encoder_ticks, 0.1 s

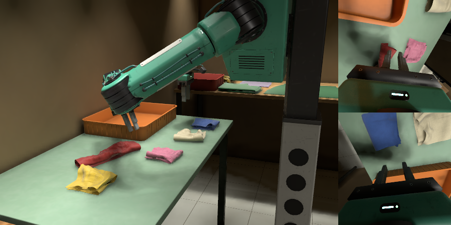R joints 84 60 -111 129 -110 72 73, 408 -258 143, 1 0 -100, 0 100 0, 44. L joints 55 26 -73 89 78 -101 -30, 509 104 87, -37 0 -93, -93 0 37, 20. Torso joints 743. Base. Camera -103 1240 489, 36 -90 -26, -93 -37 -1
3001,2731,788,3519,794,2869,2882,44,2674,2345,1218,3058,2931,903,1703,20,743,0,0,2048

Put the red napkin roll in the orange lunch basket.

3000,2730,788,3511,798,2865,2874,44,2675,2339,1216,3047,2931,903,1698,20,743,-1,0,2048
